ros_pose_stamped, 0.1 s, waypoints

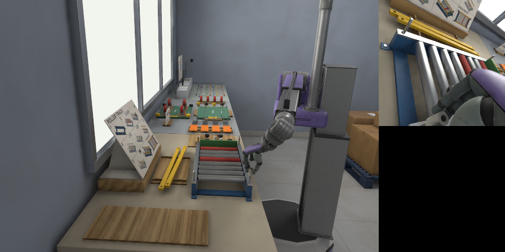R 209 740 125, -2 -4 -100, 87 -48 0, 11, tips 14 35 122, 24 62 122, 7 60 123, -8 29 64, -17 31 57. Base. Camera 132 1820 633, 29 -91 -29, -95 -31 1
pose: {position: {x: 0.2091, y: 0.7397, z: 0.1250}, orientation: {x: 0.861, y: 0.508, z: -0.017, w: 0.012}}
gripper: {position: 0.0109}
thumb: {thumb_x: 0.0142, thumb_y: 0.0353, thumb_z: 0.1217}
index: {index_x: 0.0237, index_y: 0.0619, index_z: 0.1221}
middle: {middle_x: 0.0068, middle_y: 0.0604, middle_z: 0.1229}
ring: {ring_x: -0.0077, ring_y: 0.0290, ring_z: 0.0642}
little: {little_x: -0.0168, little_y: 0.0309, little_z: 0.0565}
base: {forward: 0.0000, left: 0.0000, turn_left: 0.000}

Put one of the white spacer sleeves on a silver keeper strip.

pose: {position: {x: 0.2097, y: 0.7395, z: 0.0964}, orientation: {x: 0.861, y: 0.508, z: -0.018, w: 0.012}}
gripper: {position: 0.0000}
thumb: {thumb_x: 0.0143, thumb_y: 0.0387, thumb_z: 0.1208}
index: {index_x: 0.0234, index_y: 0.0597, index_z: 0.1216}
middle: {middle_x: 0.0063, middle_y: 0.0579, middle_z: 0.1219}
ring: {ring_x: -0.0080, ring_y: 0.0288, ring_z: 0.0634}
little: {little_x: -0.0162, little_y: 0.0309, little_z: 0.0574}
base: {forward: -0.0002, left: 0.0009, turn_left: 0.000}
